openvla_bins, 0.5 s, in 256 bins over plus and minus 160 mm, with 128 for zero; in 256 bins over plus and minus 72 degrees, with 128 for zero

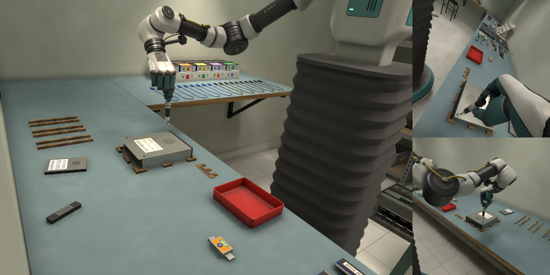R -124 -130 937, -3 94 35, 44 33 -84, 3, tips 18 34 124, 15 62 125, 7 44 66, -9 41 58, -20 39 54. Base. Camera 1226, 9 -91 -40

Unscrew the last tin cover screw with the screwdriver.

130 124 131 121 195 157 0 128 128 128 128 128 128 128 128 128 128 128 128 128 128 128 128 128 128
